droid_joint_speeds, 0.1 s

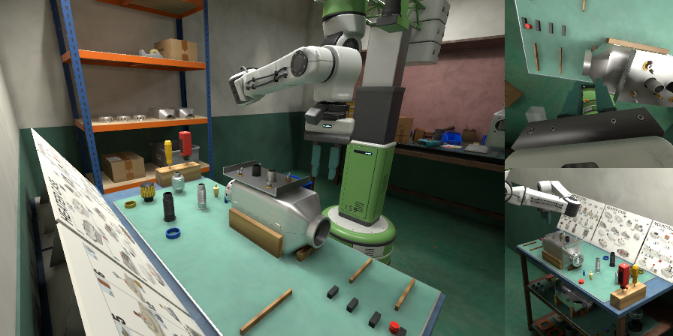R joints 26 69 -86 105 -110 99 57, 706 208 234, 0 0 -100, 34 -94 0, 26. Torso joints 508. Base. Camera 1186 483 407, -65 -70 -30, -74 68 2

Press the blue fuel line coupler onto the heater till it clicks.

[0.00, 0.00, 0.00, 0.00, 0.00, 0.00, 0.00, 0.73, 0.000, 0.000, 0.000, 0.00]
